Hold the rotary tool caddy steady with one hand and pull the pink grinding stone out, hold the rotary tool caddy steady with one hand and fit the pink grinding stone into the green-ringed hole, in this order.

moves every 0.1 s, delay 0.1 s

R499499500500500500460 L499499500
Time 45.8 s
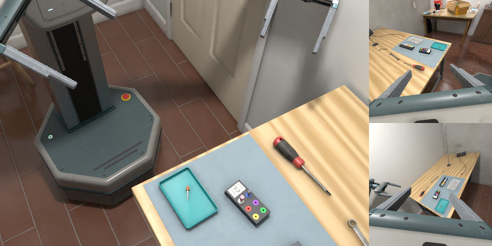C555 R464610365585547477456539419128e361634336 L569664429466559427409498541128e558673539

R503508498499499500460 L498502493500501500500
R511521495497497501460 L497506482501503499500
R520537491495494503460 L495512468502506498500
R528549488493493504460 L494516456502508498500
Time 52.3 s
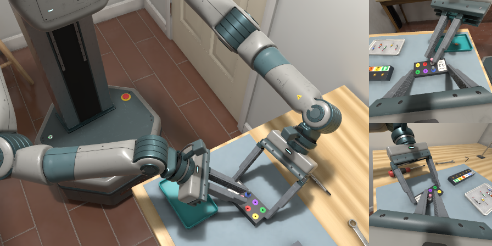C555 R540708343581558492490500400019e401681355 L544716345445571455437500578111e538668449

R500506500
R499503500
R499501500
hold
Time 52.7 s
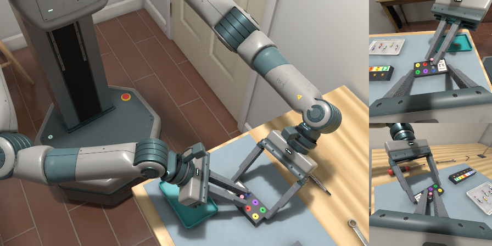C555 R540710343582557492490500400019e401683356 L544716345445571455437500578111e538668449

hold
hold
R500499501500500500481
hold
hold
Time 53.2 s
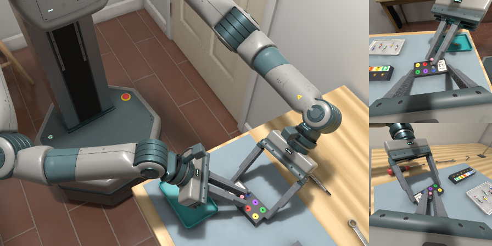C555 R540711343582557492490500400009e401683356 L544716345445570455437500578111e538668449

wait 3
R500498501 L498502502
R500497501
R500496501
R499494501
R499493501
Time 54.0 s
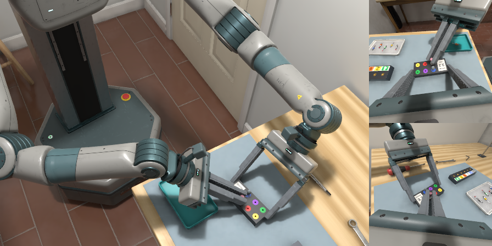C555 R540711343581558492490500400008e401682356 L544716345445570455437500578111e538668449

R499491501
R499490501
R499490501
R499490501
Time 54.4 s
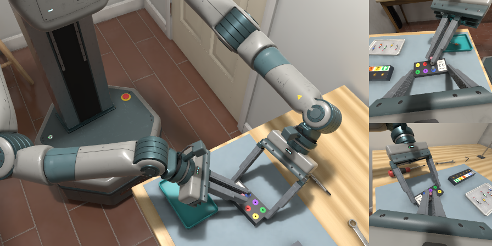C555 R540708343582557492490500400010e401682356 L544716345445571455437500578111e538668449

R500488500
R503486499
R508485497
R517489493
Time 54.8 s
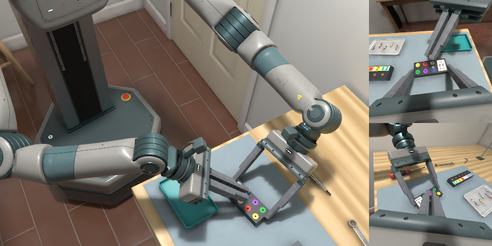C555 R540704343582557492490500400008e401680355 L544716345445571455437500578111e538668449

R525494490
R529498487
R529501488
R523504490
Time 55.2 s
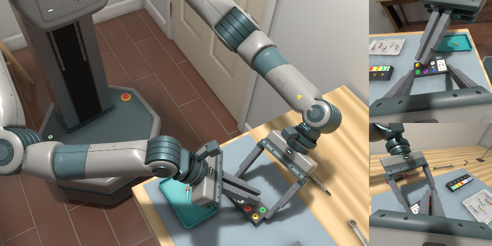C555 R548703339582557492490500400008e408677356 L544716345445571455437500578111e538668449

R515509493
R508508496
R503506498
hold
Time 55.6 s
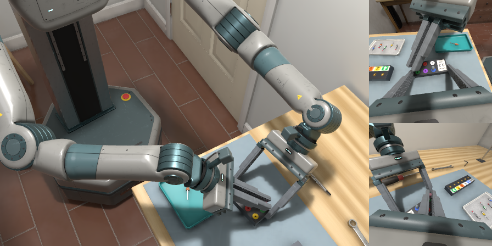C555 R553705337582557492490500400008e414675358 L544716345445571455437500578111e538668449

R499501501
hold
hold
hold
hold
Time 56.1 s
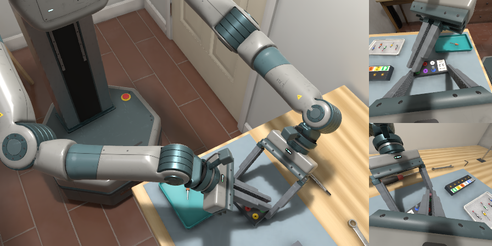C555 R553706337582557492490500400008e415675359 L544716345445571455437500578111e538668449

hold
R499500500
R499501500
R499503500
R499505500
R499507500
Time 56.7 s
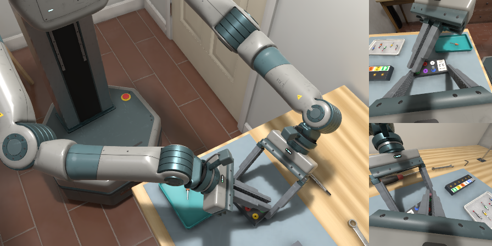C555 R553707337582557492490500400008e415676359 L544716345445571455437500578111e538668449

R499507501
R499507501
R500507501
R500507500
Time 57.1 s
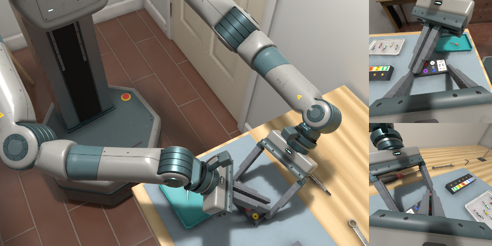C555 R553708337582557492490500400008e414676359 L544716345445571455437500578111e538668449

R500506500
R499499500 L499499501
hold
hold
hold
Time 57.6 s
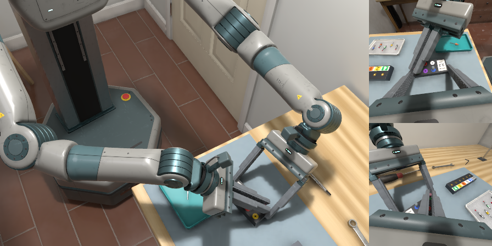C555 R553709337582557492490500400008e414677360 L544716345445571455437500578111e538668449

R499499501
hold
R499499501500500500540 L499499501500500500517
R499499501500500500540
R499499501500500500524
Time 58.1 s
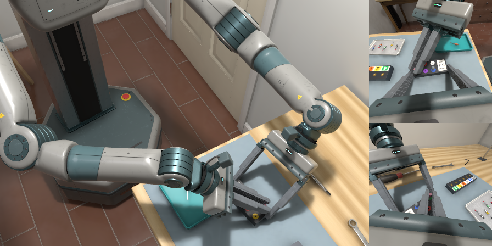C555 R553709337582557492490500400026e414677360 L544716345445571455437500578123e538668449

hold
R499497501 L498497502
R499492501 L498492502
R499485501 L498485502
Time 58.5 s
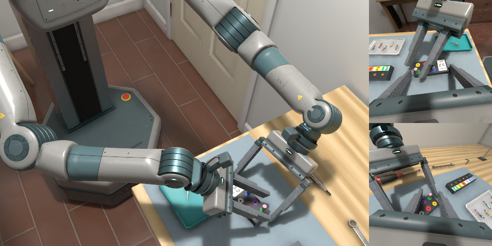C555 R553709337582557492490500400050e415677359 L544716345445571455437500578128e538668449

R498475501 L499475502
R495466501 L501466504
R483461502 L510461511
R471460504 L520461519
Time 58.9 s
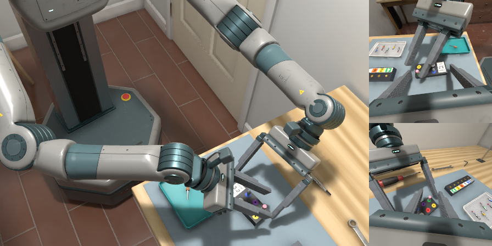C555 R553703337582557492490500401050e414674358 L545710345445571455437500578128e540667450

R459465504 L529465527
R455471505 L532470530
R457477505500500500500 L531477528
R463483505 L526481524
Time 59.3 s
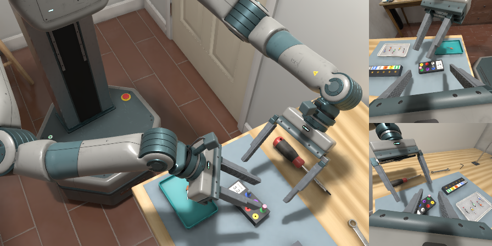C555 R543692338582557492490500401050e405672352 L552699351445571455437500578128e545662455

R474489503 L518488516
L508493510
hold
L500498502
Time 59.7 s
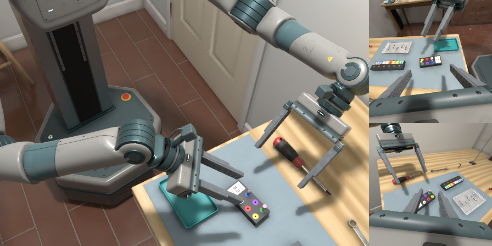C555 R534688339582557491490500401050e397672349 L559695357445571455437500578128e549659457

hold
hold
hold
hold
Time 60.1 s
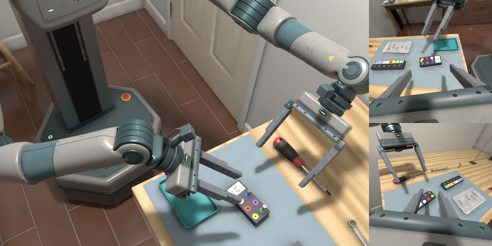C555 R533688339582557492490500401050e396672349 L560695357445571455437500578128e549658458

hold
hold
hold
hold
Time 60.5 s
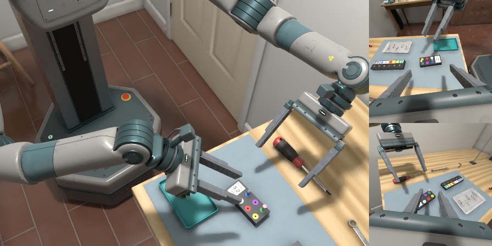C555 R533688339582557492490500401050e396672349 L560695357445571456437500578128e549658458

hold
hold
hold
hold
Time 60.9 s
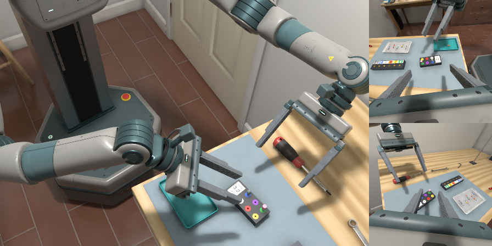C555 R533688339582557492490500401050e396672349 L560695357445571456437500578128e549658458

done
